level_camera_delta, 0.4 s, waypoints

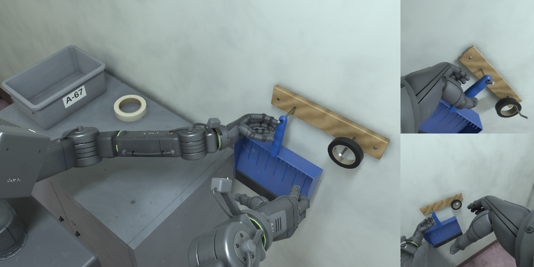R 114 567 393, -6 61 79, 99 -3 10, 81, tips 13 -10 103, 18 89 104, 3 90 105, -11 90 102, -24 88 86. L 178 735 702, 95 4 -30, -30 -6 -95, 44, tips 12 -14 104, 17 -71 105, 4 -71 105, -10 -72 102, -23 -73 92. Camera 986, 0 73 69, 100 0 0

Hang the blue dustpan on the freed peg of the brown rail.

R500500500500500500500 L431499459500500500499t500500500i500500500m500500500r500501500l500500500
